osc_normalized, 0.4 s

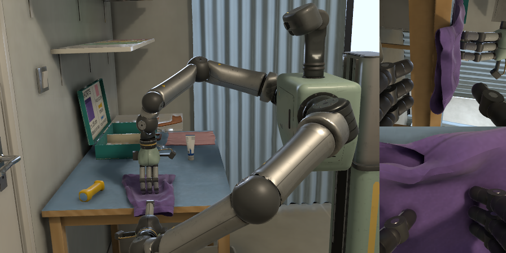R 591 -113 801, 0 1 -100, -2 100 1, 58, tips 0 -39 145, 23 37 147, 0 36 146, -23 38 147. L 569 95 780, 0 -100 -9, 0 -9 100, 66, tips 0 42 145, 23 -41 147, 0 -41 147, -23 -41 147. Base. Camera 439 1238 1352, 0 -97 -24, -100 0 -3

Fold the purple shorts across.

[0.000, 0.000, 0.000, 0.000, 0.000, 0.000, 0.06, 0.000, 0.000, 0.000, 0.000, 0.000, 0.000, 0.000, 0.015, 0.005, 0.000, 0.000, 0.000, 0.005, -0.085, 0.008, 0.000, 0.000, 0.000, 0.05, 0.000, -0.026, 0.000, 0.000, 0.017, 0.000, 0.000, 0.015, 0.000, 0.000, 0.008, 0.000, 0.000, 0.000, 0.000]
